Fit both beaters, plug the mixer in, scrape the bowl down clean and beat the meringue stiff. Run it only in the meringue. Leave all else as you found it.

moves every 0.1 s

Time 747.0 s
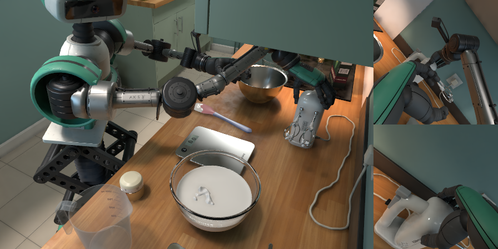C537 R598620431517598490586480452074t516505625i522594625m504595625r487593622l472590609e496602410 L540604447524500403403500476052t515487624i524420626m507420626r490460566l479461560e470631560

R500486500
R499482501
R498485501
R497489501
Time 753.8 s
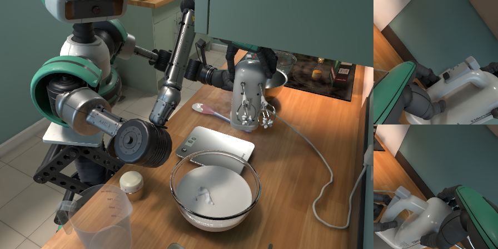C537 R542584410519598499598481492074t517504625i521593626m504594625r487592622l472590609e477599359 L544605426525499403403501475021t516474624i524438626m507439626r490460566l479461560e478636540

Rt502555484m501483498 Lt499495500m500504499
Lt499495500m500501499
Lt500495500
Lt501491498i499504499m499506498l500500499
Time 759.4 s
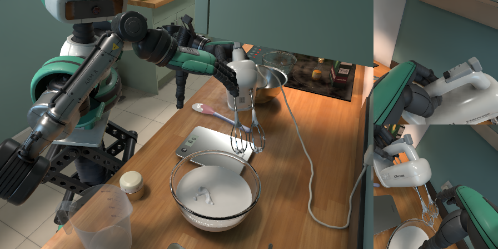C537 R509582380524597505594475522096t515487623i521606624m504606626r487607622l472604602e418593335 L538591430534543416407531478000t514462622i524445623m505450623r490456556l478458551e487606545

R473513502501492499500 L491475504516498494500t506462478m500512493e502467498
R487507502 L491476504517498494500e501467497
L491476505517498494500
R500500500 L492476504517498494500
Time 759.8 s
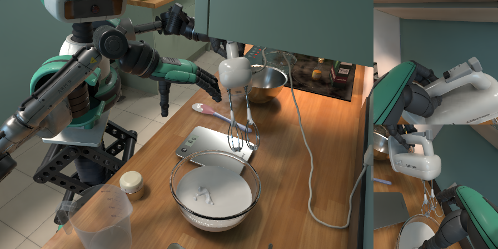C537 R502586380525597507592474528096t515487623i521606624m504606626r487607622l472604602e406592336 L534582432541560431411545486000t514462622i524445623m505450623r490456556l478458551e487592544

R499499500 L491476504517498494500
L489476504517498494500
L489476504517498494500
L490476503517498493500e494471491
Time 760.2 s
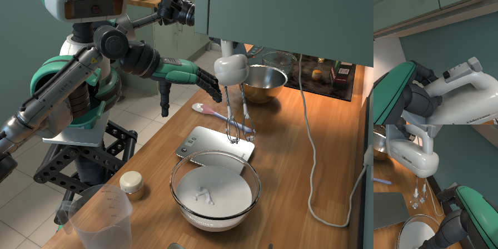C537 R502586380525597507593474528096t515487623i521606624m504606626r487607622l472604602e406592336 L531574434548573452416555498000t514462622i524445623m505450623r490456557l478458551e486579540

L490477503516498493500e493472490
L490477503516498493500e492473489
L490477504517498493500e491474490
L490477504517498494500e491476489
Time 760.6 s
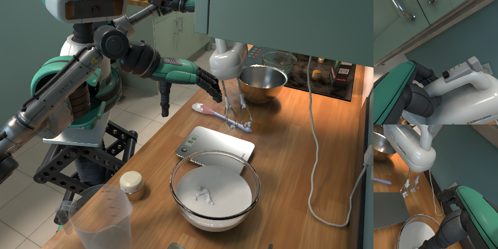C537 R502586380525597507593474528096t515487623i521606624m504606626r487607622l472604602e406593336 L528566436557578474422562512000t514462621i524446622m505450623r490456557l478458551e483568535

L490479503516498494500e491478489
L491482502513498494500e491481491
L494487502509498496500
L496492501504499498500
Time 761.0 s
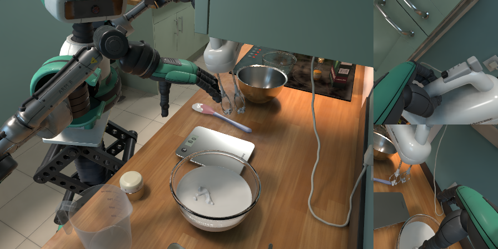C537 R502586380525597507593474528096t515487623i521606624m504606626r487607622l472604602e406593336 L525560438563577492426563523000t513461621i524446622m505450623r490456557l478458551e479560531

L498495501501500499500
Lt508463479
hold
hold
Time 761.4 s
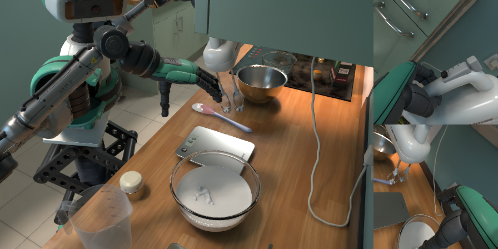C537 R502586380525597507593474528096t515487623i521606624m504606626r487607622l472604602e406593336 L525559438564577493426563524000t513461621i524447622m505450623r490456557l478458551e479559531

hold
L497497501
hold
L497496501
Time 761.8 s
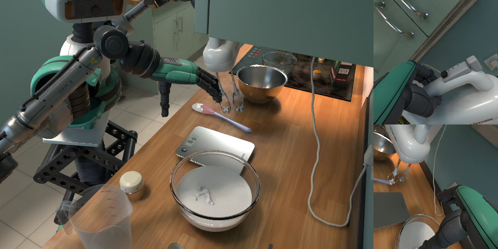C537 R502586380525597507593474528096t515487623i521606624m504606626r487607622l472604602e406593336 L525559438564577493426563524000t513461621i524447622m505450623r490456557l478458551e479560531

hold
hold
hold
hold
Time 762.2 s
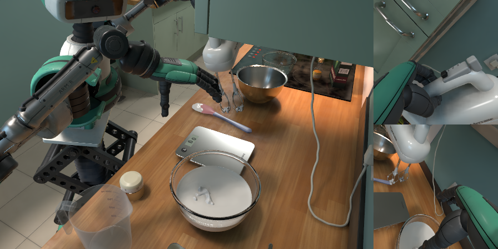C537 R502586380525597507593474528096t515487623i521606624m504606626r487607622l472604602e406593336 L525559438564577493426563524000t513461621i524447622m505450623r490456557l478458551e479559531

B500499495
B498496482
B497492465
Lt509463478i496519490 B495489450
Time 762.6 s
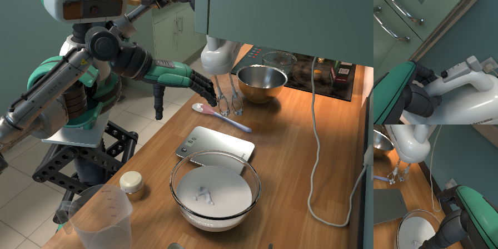C537 R498586375525597506594475523096t515487623i521606624m504606626r487607622l472604602e399593335 L523559431563577489428563527000t513461621i524447622m505450623r490456556l478458551e482560526

B494486440
B494485434
B494485434
B495487440
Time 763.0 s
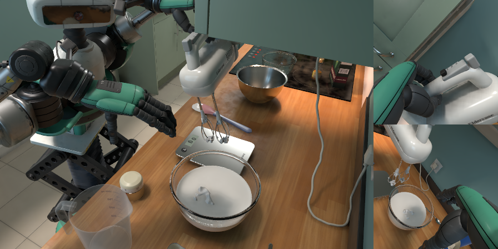C537 R476586351526597501597474504096t515487623i521606624m504606626r487607622l472604602e372593333 L512559402560577477434563541000t514460621i521446622m505450623r490457556l478458551e490559504

Lt507465479i498521490 B496490451
B497493466
L500497504 B498496483
hold
